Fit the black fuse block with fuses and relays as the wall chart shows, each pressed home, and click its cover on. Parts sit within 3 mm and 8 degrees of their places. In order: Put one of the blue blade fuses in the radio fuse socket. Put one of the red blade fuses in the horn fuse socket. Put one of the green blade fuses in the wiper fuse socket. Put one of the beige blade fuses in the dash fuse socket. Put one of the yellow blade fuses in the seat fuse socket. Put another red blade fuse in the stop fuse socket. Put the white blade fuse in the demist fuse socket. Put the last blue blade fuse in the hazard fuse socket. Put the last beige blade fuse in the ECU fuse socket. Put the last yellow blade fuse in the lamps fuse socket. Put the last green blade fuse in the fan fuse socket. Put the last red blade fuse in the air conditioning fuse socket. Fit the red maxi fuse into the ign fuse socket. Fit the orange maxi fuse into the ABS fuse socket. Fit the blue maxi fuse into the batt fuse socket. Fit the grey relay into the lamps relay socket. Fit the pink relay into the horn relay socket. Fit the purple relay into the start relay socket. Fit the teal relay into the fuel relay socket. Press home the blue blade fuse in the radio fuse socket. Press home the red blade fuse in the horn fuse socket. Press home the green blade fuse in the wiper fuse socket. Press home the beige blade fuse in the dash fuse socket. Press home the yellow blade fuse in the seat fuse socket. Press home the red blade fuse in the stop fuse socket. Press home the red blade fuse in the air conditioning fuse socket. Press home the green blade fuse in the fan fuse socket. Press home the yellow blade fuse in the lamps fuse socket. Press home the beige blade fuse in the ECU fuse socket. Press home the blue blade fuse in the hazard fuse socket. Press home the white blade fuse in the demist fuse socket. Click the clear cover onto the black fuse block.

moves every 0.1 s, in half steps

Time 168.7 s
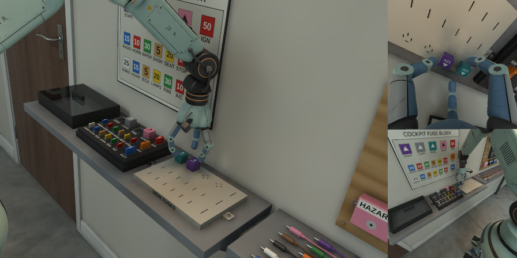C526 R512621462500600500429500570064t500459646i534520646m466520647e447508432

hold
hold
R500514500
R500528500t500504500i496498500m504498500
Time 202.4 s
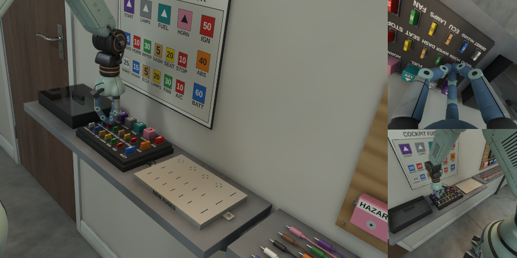C526 R446623504500600500429500571000t500490647i506501647m495502647e416498450

R498524499i494499497
R500528500i495499498m504498498
R500528497i495499498
R500528497
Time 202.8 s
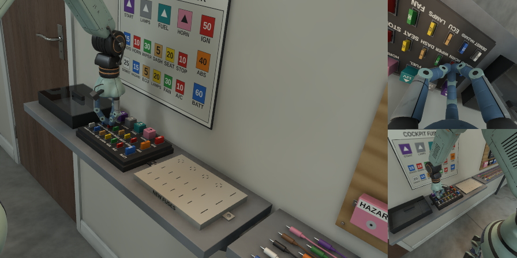C526 R446624504500600501429500571000t500490648i506500645m494501646e416499451

Rt500508496i492498497m507497497
Rt500511494i488496494m511495494
Rm512495494
Ri487496494
R500516497
R501502496t500511495
R506492492
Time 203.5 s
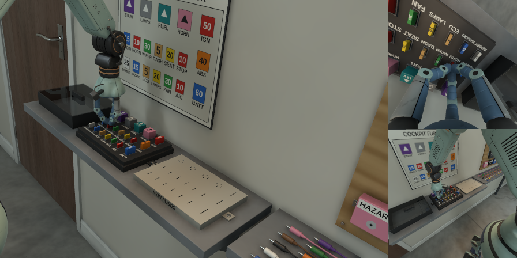C526 R446624504500600500429500571000t500491647i506501646m494502646e416499450

R512484489i487495493m513494493
R520486478i486494493
R529494470m513493493
R523504477
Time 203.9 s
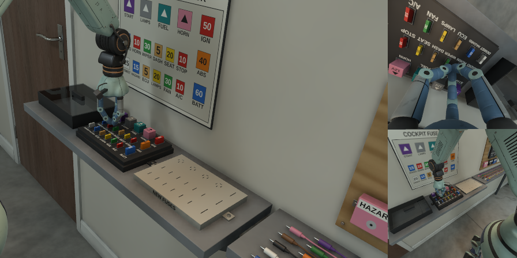C526 R450621499500600500429500571000t500491647i506501647m495502647e417497447

R510510490
R500514500t500509495i488495493m511494493
R499514502t500504498i494498497m505498497
R500518500
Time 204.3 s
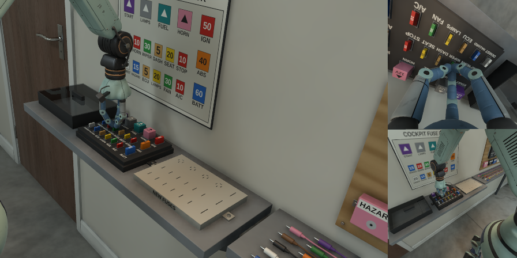C526 R452623498500600500429500571000t500490647i506500646m495502646e418497448

R500524500i495499498m504498498
R500528500t500505497i495499498m504498498
R500528500
Rt500505497i496500498m503499498
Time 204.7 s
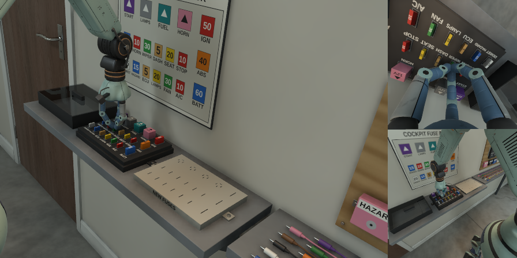C526 R452624499500600500429500571000t500489647i506499645m495501645e418498448

R501528498m503499499
Rt500508496i492498497m507497497
hold
R501524498i491498498m507497498
R501514498i491498498
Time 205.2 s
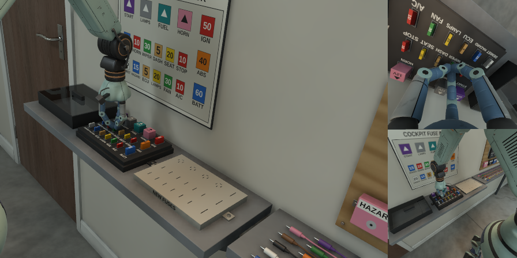C526 R452624499500600500429500571000t500490647i506500645m495501645e418498448

R501502498t500508497m508497498
R505492494t500509496i490497496m509496496
R513484487t500510496i489496495m510495495
R517486482t500511495i487495493m512494493
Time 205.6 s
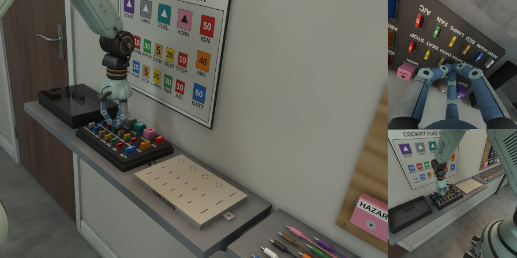C526 R454622497500600500429500571000t500491647i506501647m494502647e418497447

R513494487i486495493m513494493
hold
hold
Rt500508496i490496495m509495495
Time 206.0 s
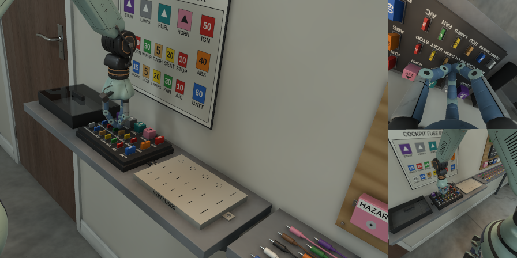C526 R455621496500600500429500571000t500491647i506501647m495502647e419496446

R505500494t500504497i494498497m505498497
R515502484
R518504484i494498497m505498497
R510508490
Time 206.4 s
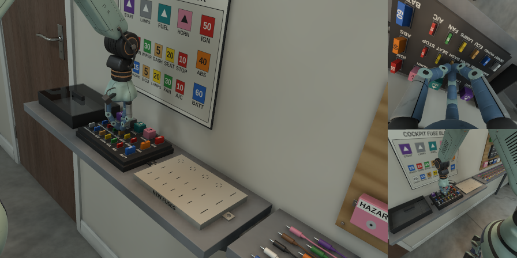C526 R457622493500600500429500571000t500490647i506501647m494502647e420496445

R501512498t500505498i495498497m505497497
R500514500
R500518500m504498497
R500524500
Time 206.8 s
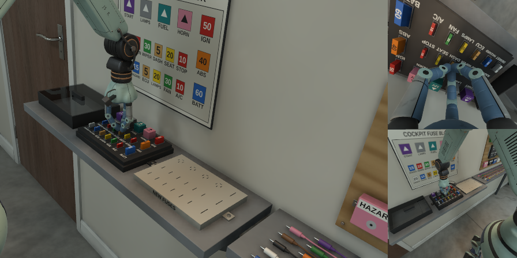C526 R457623493500600500429500571000t500490647i507500646m494501646e420497445

R500528500
R501532498
R501530498t500506497i493499498m505498499
R501526498t500508496i492498497m507497497
hold
Rm508497498
Ri491498498
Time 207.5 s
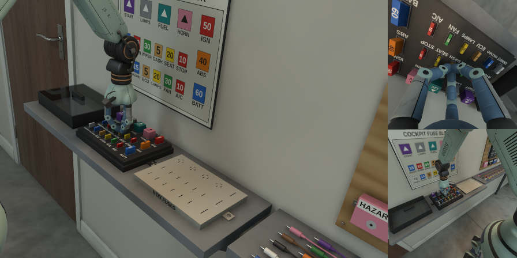C526 R457624493500600500429500571000t500490647i506499645m495501645e421498446

R501518498
R501506498
R504496495t500510496i489498496m510496496
R509486489i488496494m511495494
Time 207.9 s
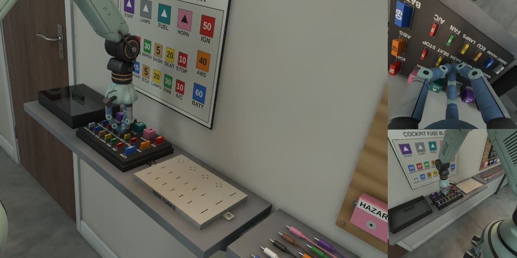C526 R458623492500600500429500571000t500490647i506501647m495502647e421497445

R512484489t500511495i487495493m513494493
R508492493t500511494i486495492m513494492
hold
R500500500
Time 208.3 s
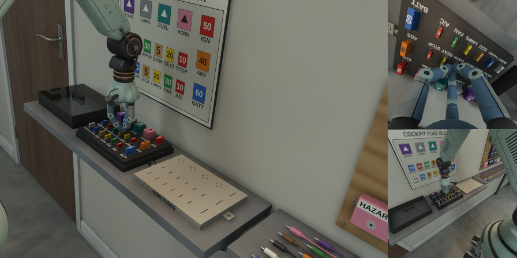C526 R459621491500600500429500571000t500491647i506501647m495502647e421496444

R504500495t500506497i492498496m506497496
R517500482t500504497i494498497m505498497
R524502476
R518508484i494498497m505497497
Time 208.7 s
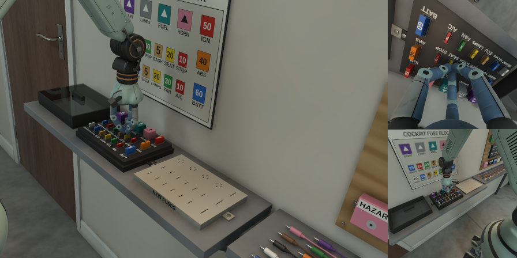C526 R463622488500600500429500571000t500490647i506501647m494502647e422496442

R505512494t500505498
R500514500
R498516499i495498497
R500522500m504498498
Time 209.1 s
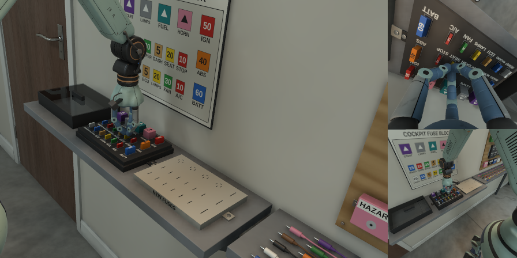C526 R463623488500600500429500571000t500490647i506500646m494501646e423497443

R500526500i495499498
R498530499t500505497
R500532497
Rm504499499
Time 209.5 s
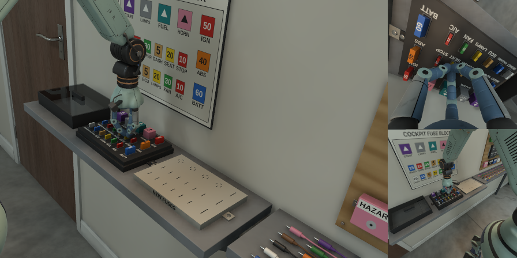C526 R463624488501600500429500571000t500489647i506499645m495500645e423497443

Rt500509495i490498496m509497496
Rt500512495i488496495m511495495
Ri487496495m512495495
R500522500
R500510500
R502498497
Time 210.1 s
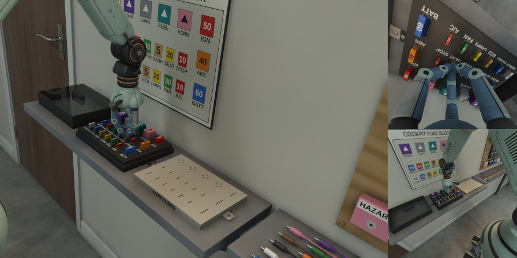C526 R463624488500600500429500571000t500490648i506500646m495501646e423497443

R507488491t500512494i486496493m513495493
R515484484
R526488474
R528498471
